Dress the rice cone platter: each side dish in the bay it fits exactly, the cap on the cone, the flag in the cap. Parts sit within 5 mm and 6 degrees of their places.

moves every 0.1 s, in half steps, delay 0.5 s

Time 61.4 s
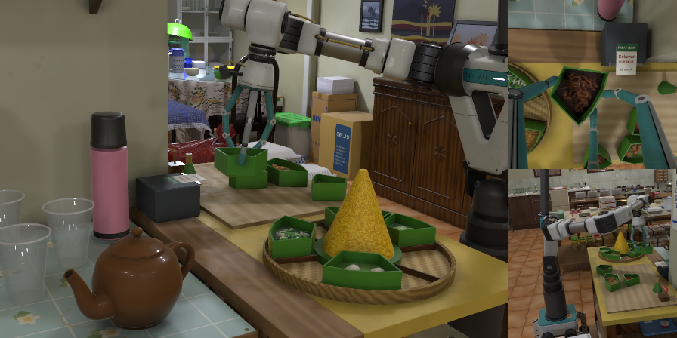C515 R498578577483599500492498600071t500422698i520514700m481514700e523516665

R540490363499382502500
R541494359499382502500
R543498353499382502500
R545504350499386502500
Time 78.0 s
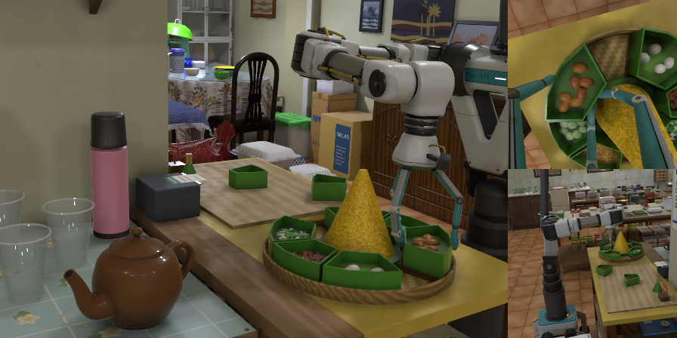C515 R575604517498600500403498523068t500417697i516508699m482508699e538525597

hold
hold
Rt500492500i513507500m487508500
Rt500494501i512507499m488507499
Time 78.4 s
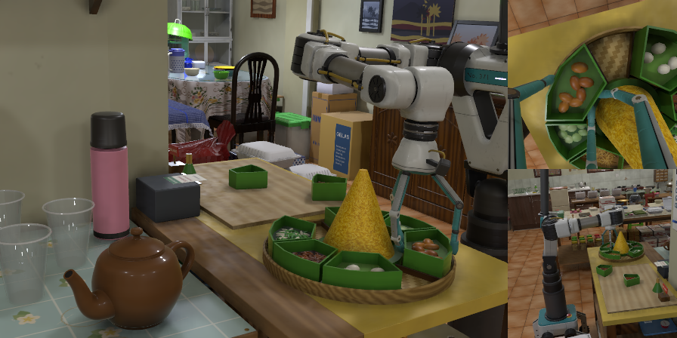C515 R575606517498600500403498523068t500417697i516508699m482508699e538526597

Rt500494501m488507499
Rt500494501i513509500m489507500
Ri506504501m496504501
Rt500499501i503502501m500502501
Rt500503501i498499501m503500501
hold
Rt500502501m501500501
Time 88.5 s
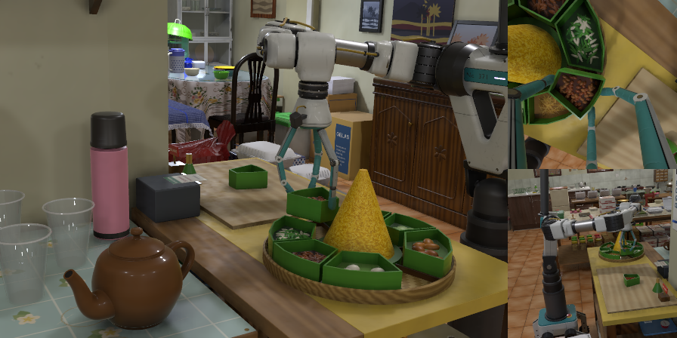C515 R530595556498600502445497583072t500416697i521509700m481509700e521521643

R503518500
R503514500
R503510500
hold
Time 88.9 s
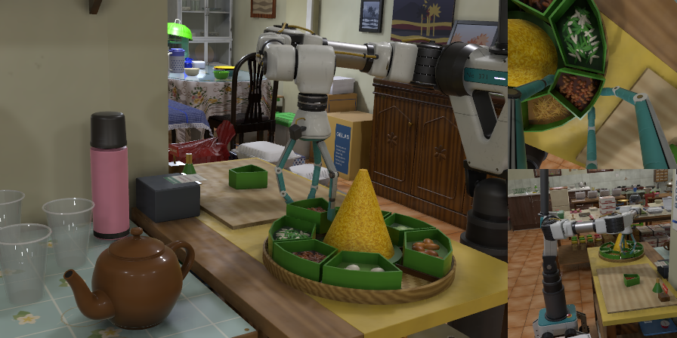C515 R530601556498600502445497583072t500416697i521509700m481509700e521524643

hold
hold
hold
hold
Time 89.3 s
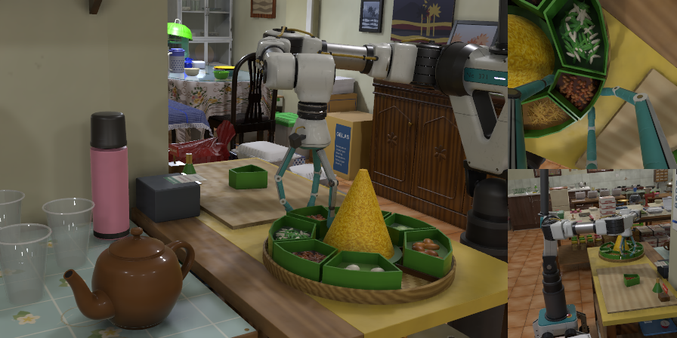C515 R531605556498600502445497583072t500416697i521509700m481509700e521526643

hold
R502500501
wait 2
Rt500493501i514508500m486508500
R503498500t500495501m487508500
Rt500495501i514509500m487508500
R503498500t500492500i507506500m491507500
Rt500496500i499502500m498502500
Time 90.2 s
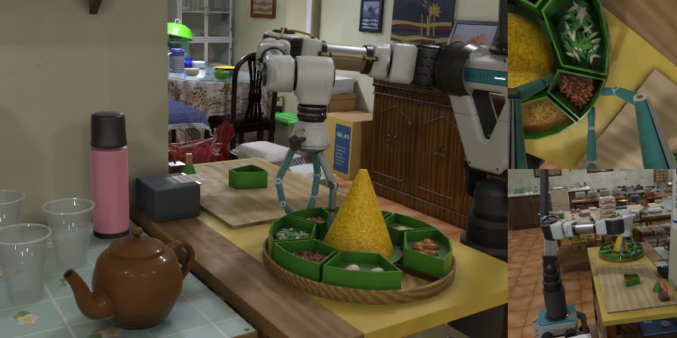C515 R530606556498600502445497583072t500416697i521508700m481509700e521527643

Rt500500501i496500500m501501500
Rt500504501m503499500
Rm503499500
hold
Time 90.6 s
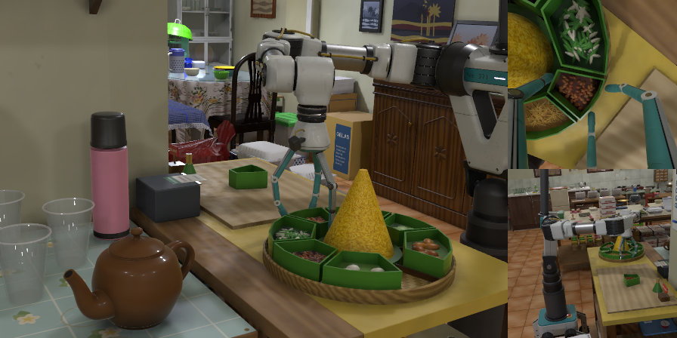C515 R530606556498600502445497583097t500410698i535517700m468516699e521527643

Ri499500500m501500500
hold
hold
R503482500
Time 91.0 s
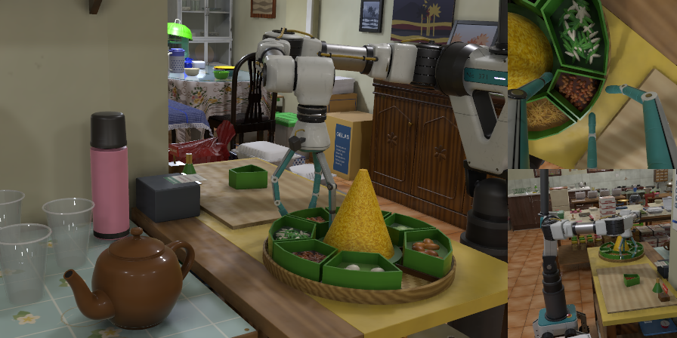C515 R530606556498600502445497583096t500409699i532517700m468518699e521527643

R503466500
R502446507500504500500
R499436519500508500500
R491436543500518500500
R482442569500528500500e501472573
R476456601500546500500
R468468625500562500500
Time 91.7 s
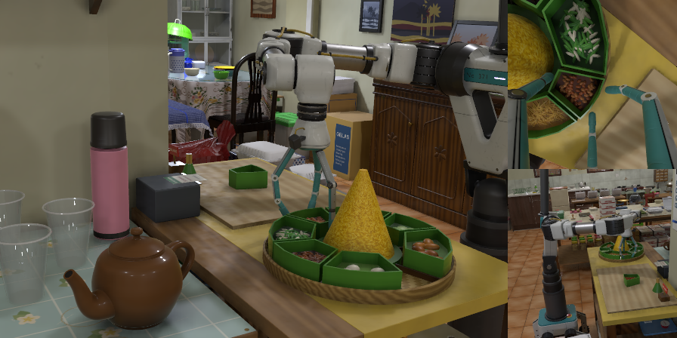C515 R530604556498600502445497583095t500410699i531517700m469518700e521526643

R465482643498578499500
R461490652498588499500
R461496655498596499500
R460498657500602500500e545518652
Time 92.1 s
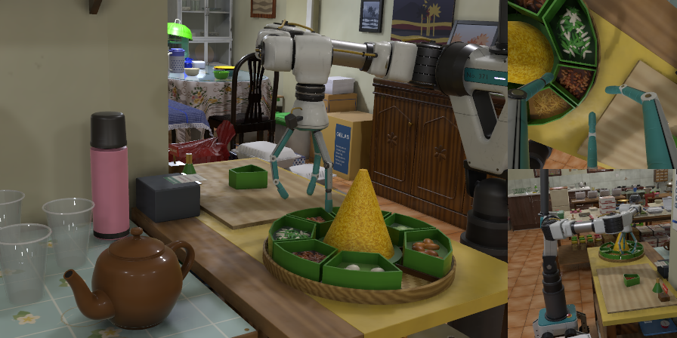C515 R529595562498600502452497587095t500410699i531517700m469518700e521522649

R462498658500604500500e556514647
R463498656500602500500
R464498652500596500500
R464502645500588500500
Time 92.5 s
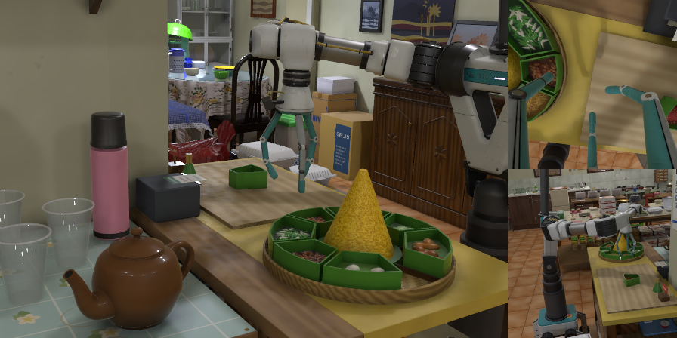C515 R522591586499600501494499600095t500410699i531517700m469518700e524522677

R468504630500574500500
R473506616502560501500
R478510595502546501500
R482512579502534501500
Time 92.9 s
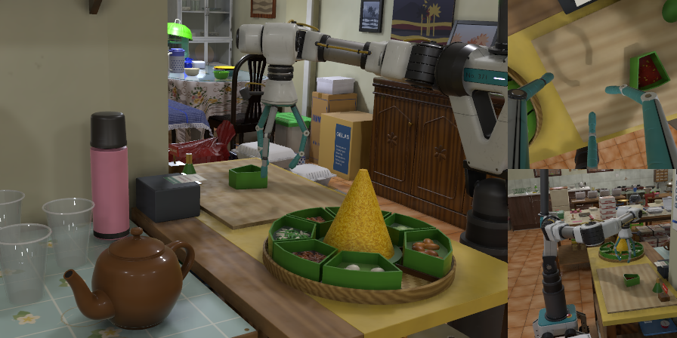C515 R516591607500600500542500591095t500410699i531517700m469518700e531524695

R487516555502522501500
R493516537502514501500
R497512518
hold
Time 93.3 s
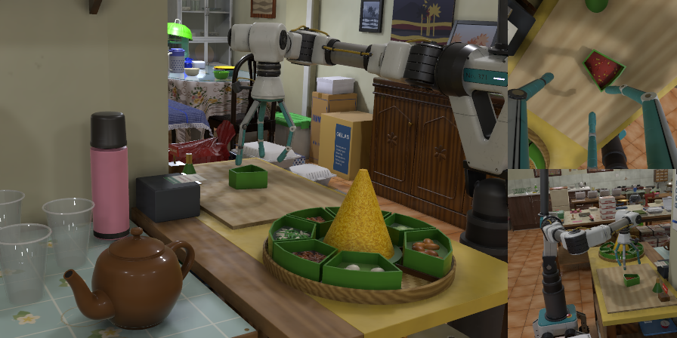C515 R511592629500600500576500565095t500410699i531517700m469518700e542528712

hold
hold
hold
R503508500
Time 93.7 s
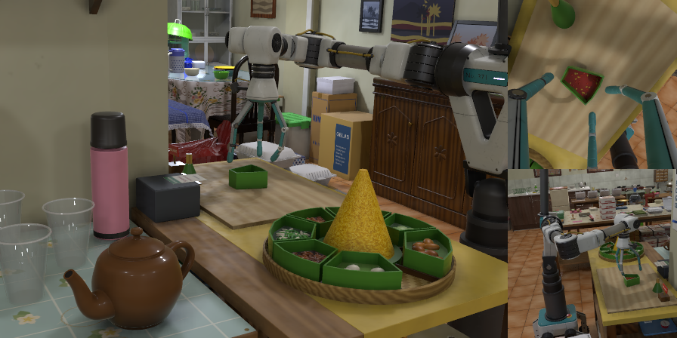C515 R508595640500600500585500552095t500410699i531517700m469518700e547531719

R503522500
R503536500
R504542501
R503538500
R504532501
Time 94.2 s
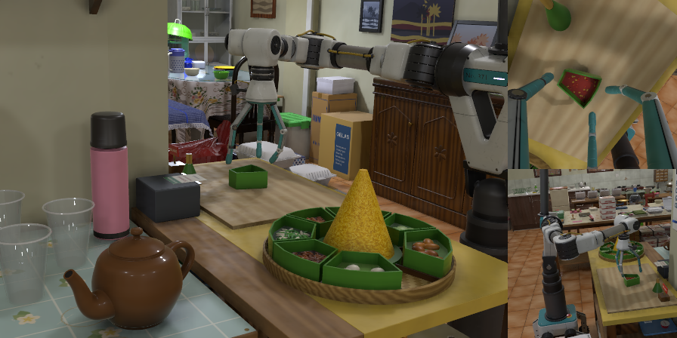C515 R508596641500600500586500551095t500410699i531517700m469518700e548531719

R503520500
hold
hold
hold
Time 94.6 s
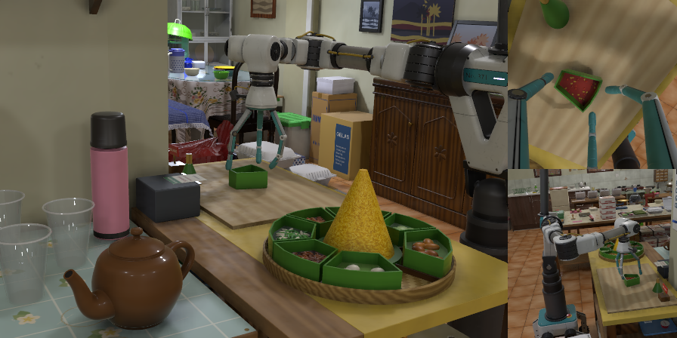C515 R507601641500600501586500551095t500410699i531517700m469518700e548532719

hold
Rt500510501i488494500m512493500
hold
Rt500509501
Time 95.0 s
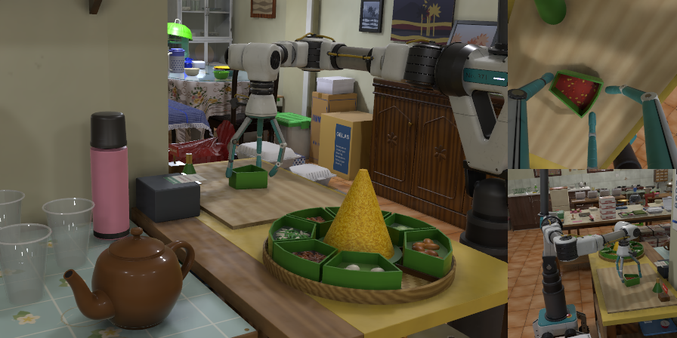C515 R508605641500600501586500551095t500410699i531517700m469518700e548533720

Rt500509500m505497500
Ri495496499m506496499
Rt500508500i494494498m508494498
Ri492492497m510491497
Ri491490496m511489496
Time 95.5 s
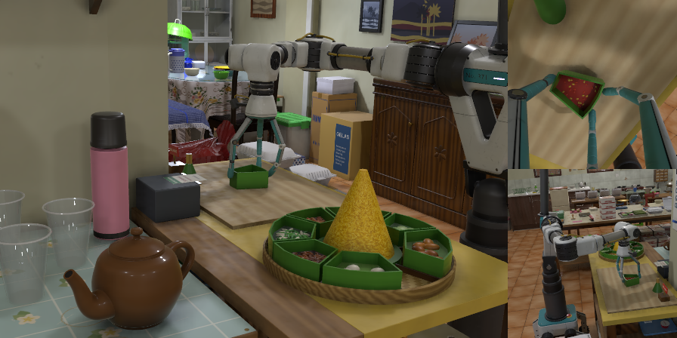C515 R508605641500600501586500551077t500417700i523513700m477513700e548533720

Ri489489496m511488496
Ri489489495m510487495
hold
hold
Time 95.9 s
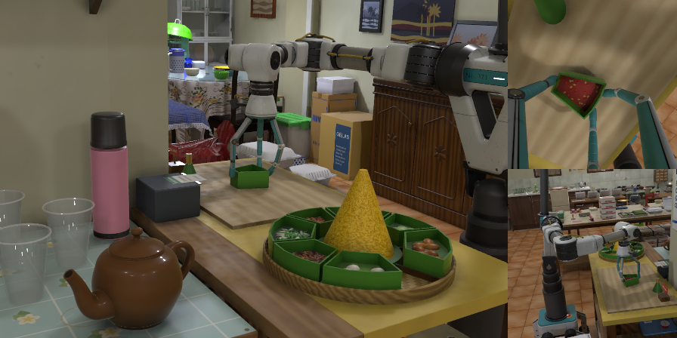C515 R508605641500600501586500551074t500420699i521513700m479514700e548533720

hold
hold
R501494498
hold
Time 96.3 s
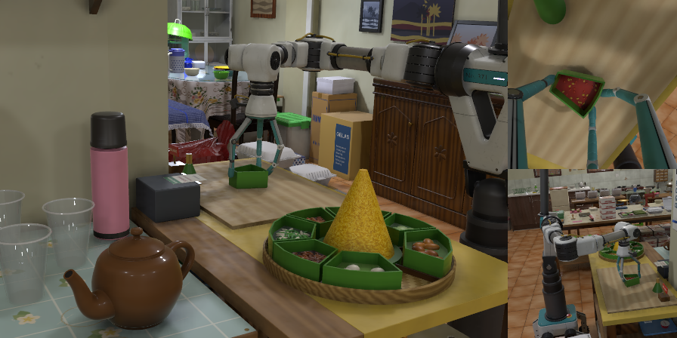C515 R508605641500600501586500551071t500417698i519510699m481510700e548533720

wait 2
R504482498
R504466498
R509440491
R516418485500502500500
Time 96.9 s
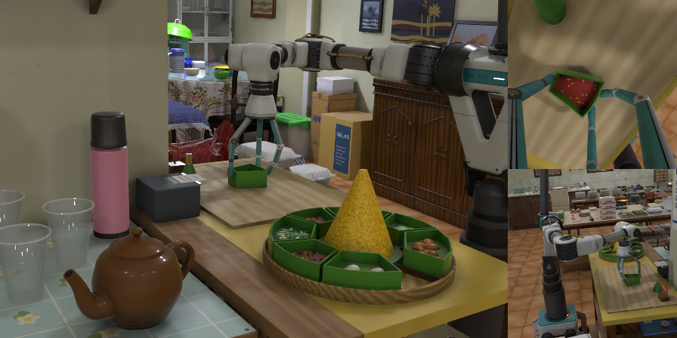C515 R507605641500600501586500551070t500415698i518509698m482509699e548533720

R533406465498506499500e483476483
R550404442500512500500e474470471
R572418414500520500500e461464455
R590432393500526500500e450462436
R604450378501532498500e441460418
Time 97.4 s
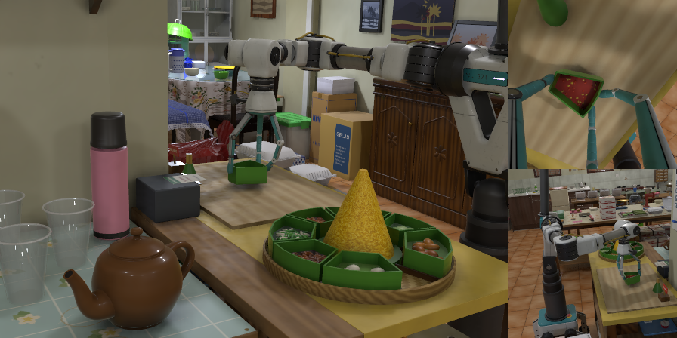C515 R508601640499600500586500551069t500415698i517509698m482509699e548532719

R611462371501536498500e440458409
R615470369500540497500
R616474367498544499500
R616476367498546499500
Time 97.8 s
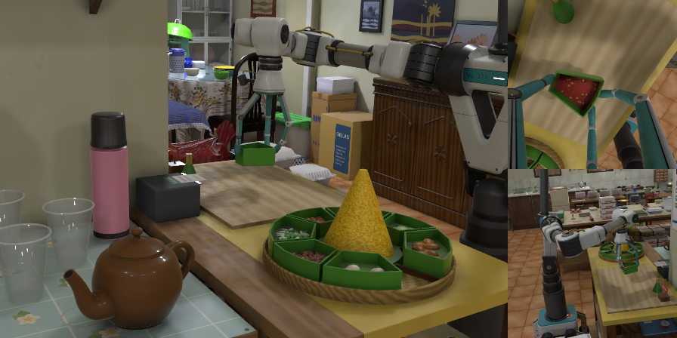C515 R514587633500600500589500546069t500415698i517508698m483509699e544528715

R615478366498548499500e454450360
R615478366498550499500e464448353
R613478365498552499500e475446344
R612480364498554499500e487448337
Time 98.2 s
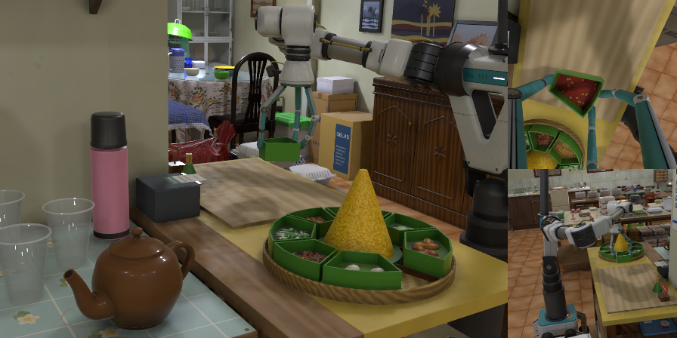C515 R530581613500600501596500529069t500415698i517508698m483509699e534521700

R608482361498554499500e498450336
R605482359498554499500e512452333
R600482355498554499500e524458334
R595486352498554499500e537460337
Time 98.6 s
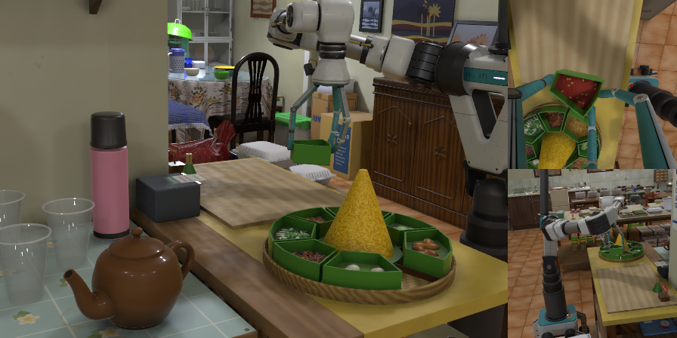C515 R548577592500600500600500504069t500415698i517508698m483509699e526513677

R589490347498552499500
R580492343497550500500
R568496339497550500500
R548502335497548500500
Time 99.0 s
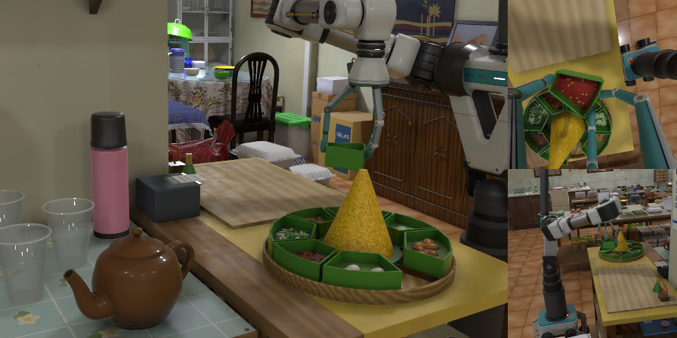C515 R564575571500600500597500475069t500415698i517508698m483509699e525504649

R529510331497546500500
R502518331497544500500
R480526334497540500500
R463536344496536502500
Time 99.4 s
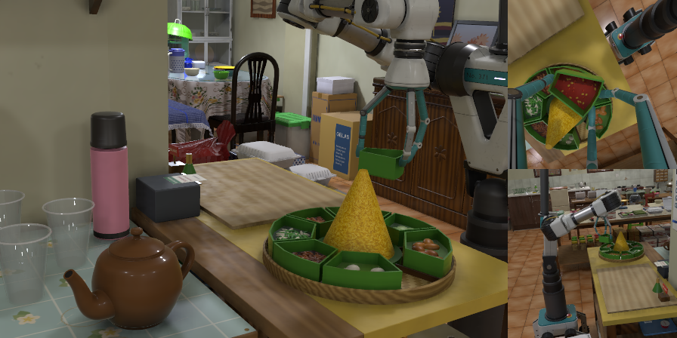C515 R578573547501600500586499449069t500415698i517508698m483509699e533497622

R458546358496530502500
R459554379496524502500
R466560404496518502500
R473560431496512502500
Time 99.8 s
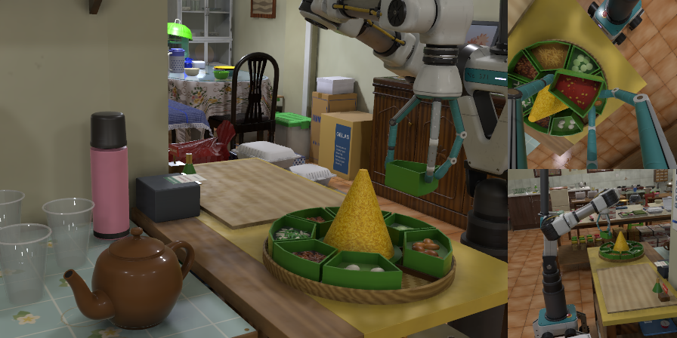C515 R584574520501600500570499428069t500415698i517508698m483509699e544498600

R481558454496508502500
R490546476
R497534488499502502500
hold
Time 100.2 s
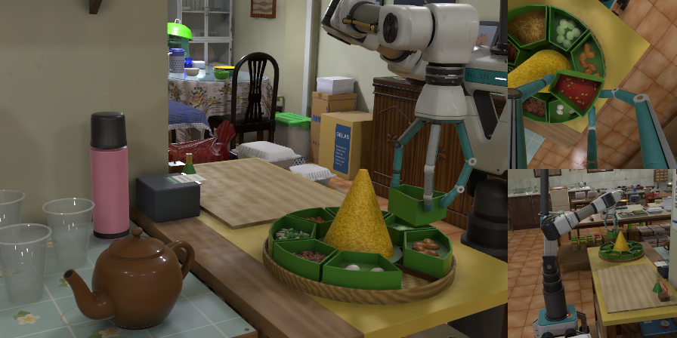C515 R578581497501600500556499417069t500415698i517508698m483509699e555506584

R501508498
hold
hold
hold
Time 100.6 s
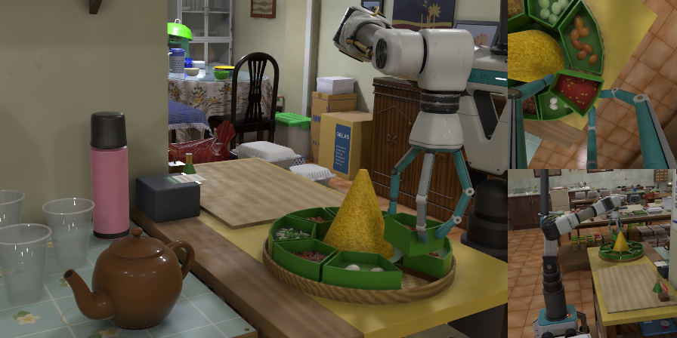C515 R575590487501600498551498414069t500415698i517508698m483509699e559513577

hold
hold
hold
R500498503
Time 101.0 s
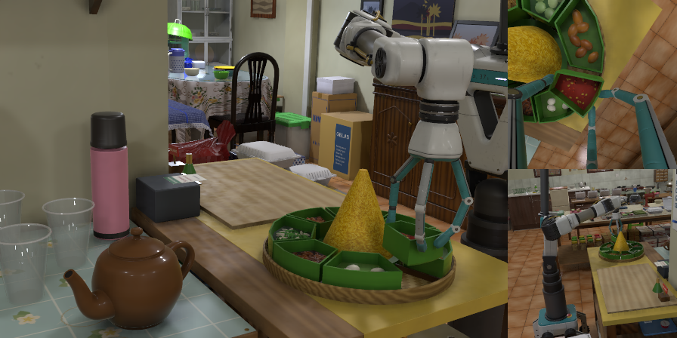C515 R575593487500600498551498414069t500415698i517508698m483509699e559515576

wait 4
R502506501501502498500
R502514501501504498500
R502526501
R503534500501502498500
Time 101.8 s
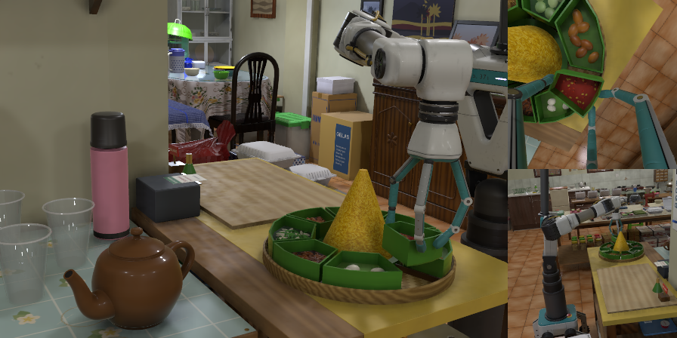C515 R574593487500600498551498414069t500415698i517508698m483509699e559515576

R502538501
R502538501
R502534501
R502530501
R503524500
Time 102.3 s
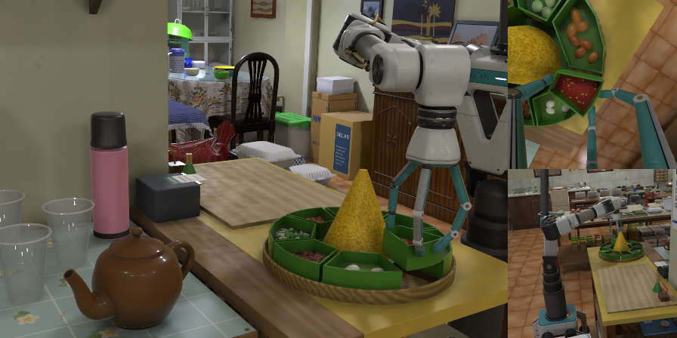C515 R574597487501600499549498413069t500415698i517508698m483509699e559517576

R503520500
R504514501
R503510502
hold
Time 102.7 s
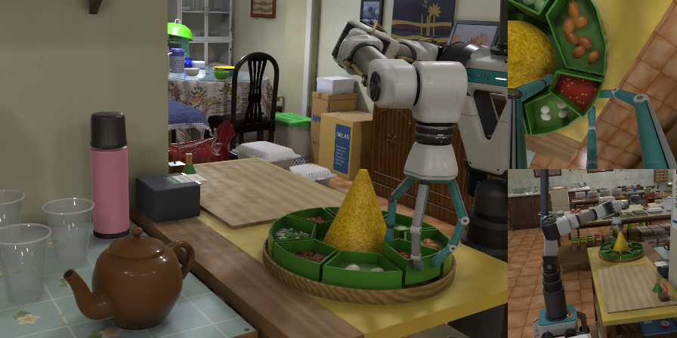C515 R574603487502600499549498413069t500415698i517508698m483509699e559520576

hold
hold
Rt500494501i512507500m488507500
Rt500497502i513507500m487507500
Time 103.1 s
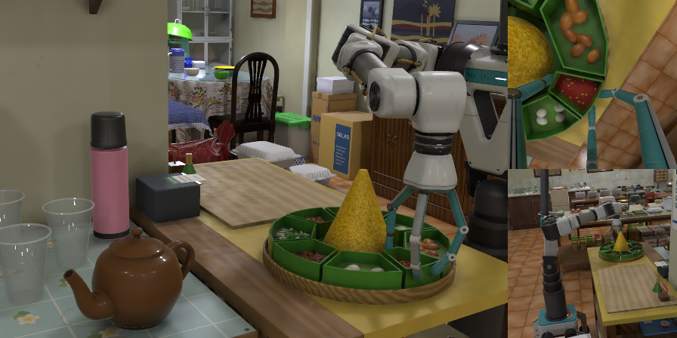C515 R574606487502600499549498413069t500415698i517508698m483509699e559522575

Ri513507499m487507499
Rt500494500i512507500m488507500
Ri504503501m496503500
Rt500497500i501502502m500501501
Ri497500502
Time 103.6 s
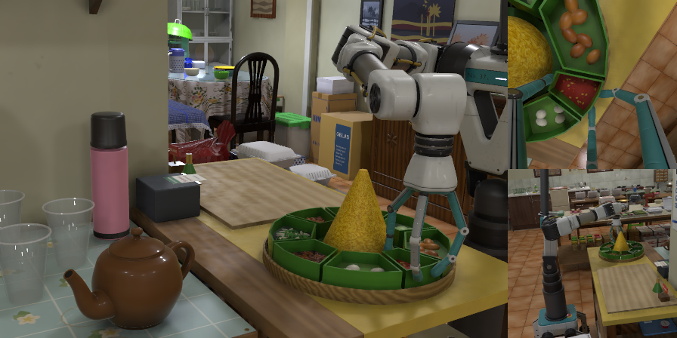C515 R574606487502600499549498413076t500413699i520511697m479511698e559522575

Rt500502500
Rt500501500
hold
hold
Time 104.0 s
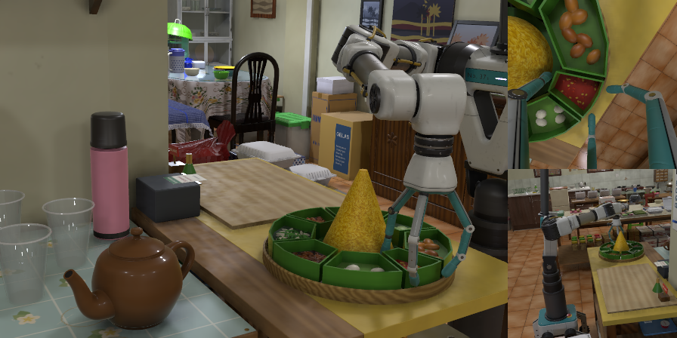C515 R574606487502600499549498413101t500406699i534518698m466518698e558522575

R503486500
R503472500
R503456500
R502450501
R502460501
hold
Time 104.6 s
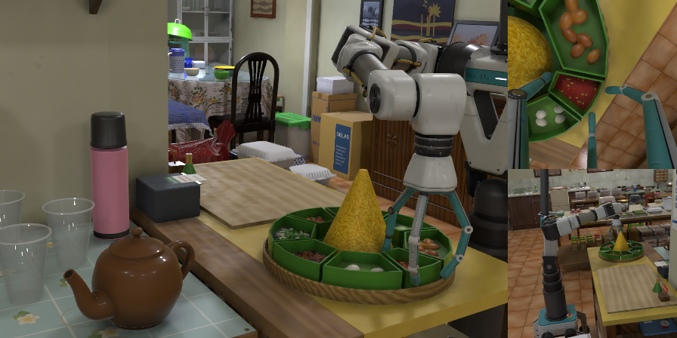C515 R574606487502600499549498413096t500408699i531518700m469517699e558522575

hold
hold
hold
R502470501t500506500i495497500m504498501
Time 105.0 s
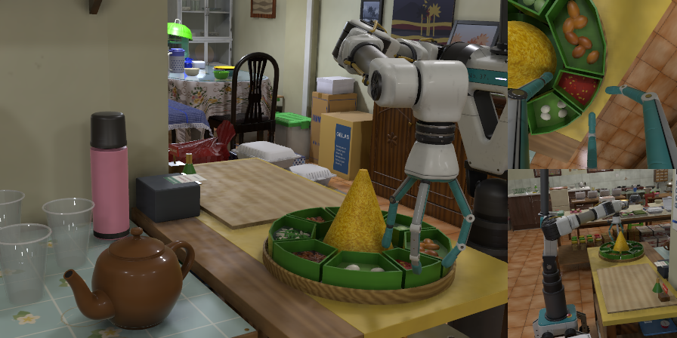C515 R574600487502600499549498413096t500408699i531518700m469517699e559519576

R499442502t500512500i490494500m509495501
R484418508t500512500i490494500m510495500
R465410517t500512500i496497500m510495500
R435410532t500512500i496497500m505498500
R409410543499500502500t500512500i497498500m503498500
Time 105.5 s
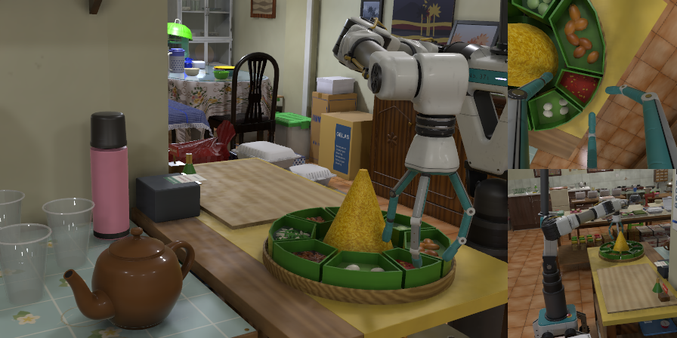C515 R574598487502600499549498413096t500408699i531518700m469517699e559518576

R387414554t500512500
R374418564t500512500
R371432579500500503500t500512500
R373448596499500504500t500512500
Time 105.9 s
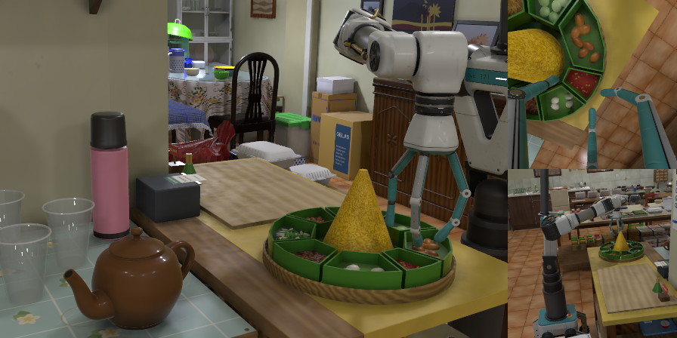C515 R572588488501600499549498413072t500422699i521512700m479512699e559513577

R382466612t500512500
R389478625499500504500t500512500
R397488635t500512500
R403498640499500504500t500512500
